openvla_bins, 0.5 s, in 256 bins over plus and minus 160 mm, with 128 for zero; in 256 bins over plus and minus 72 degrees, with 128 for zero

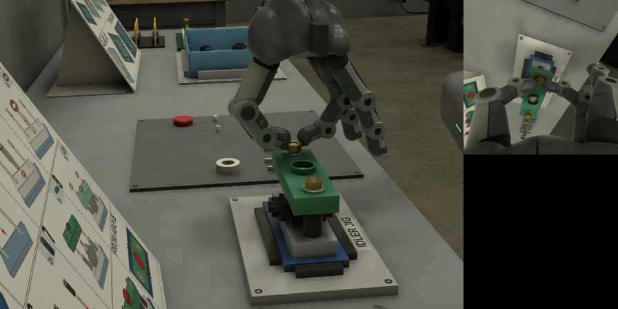R 76 -14 783, 2 94 35, 94 -14 31, 9, tips 0 -19 158, 30 95 176, 0 14 160, -30 95 176. Camera 1231, -2 -94 -35

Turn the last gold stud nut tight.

128 128 129 127 71 107 27 128 125 128 128 135 125 128 133 129 128 135 124
